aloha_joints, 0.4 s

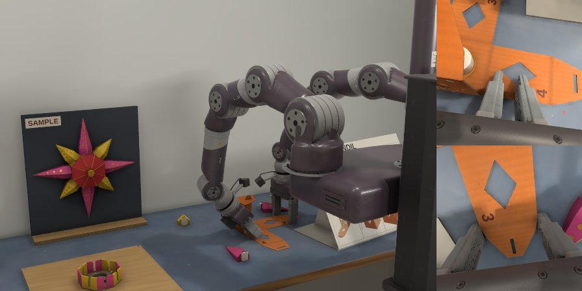R joints -14 71 16 65 -4 29 107, 519 -82 13, 0 -3 -100, 100 0 0, 77. L joints 7 66 31 71 71 45 17, 445 85 19, 0 -67 -74, -100 0 1, 20. Torso joints 810. Base. Camera -857 952 655, 85 -48 -23, -50 -87 0
[0.121, 1.155, 0.543, 1.239, 1.237, 0.787, 0.295, 0.21, -0.243, 1.245, 0.271, 1.128, -0.064, 0.500, 1.869, 0.81, 0.810, 0.000, 0.000, 0.000]

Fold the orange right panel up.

[0.119, 1.159, 0.543, 1.238, 1.236, 0.781, 0.299, 0.22, -0.256, 1.138, 0.277, 1.200, -0.048, 0.528, 1.867, 0.76, 0.810, 0.000, 0.000, 0.000]
